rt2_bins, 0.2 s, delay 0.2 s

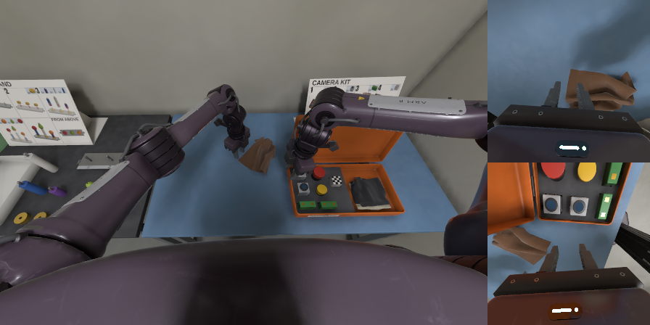R 422 -190 163, -1 7 -100, -99 -13 0, 41. L 568 -6 78, -5 -5 -100, 77 -64 0, 32. Base. Head -3 58. Camera 126 -5 722, 52 -3 -85, -5 -100 0

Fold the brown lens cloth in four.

0 128 128 128 128 128 128 161 130 123 115 128 127 123 181 128 128 128 128 128
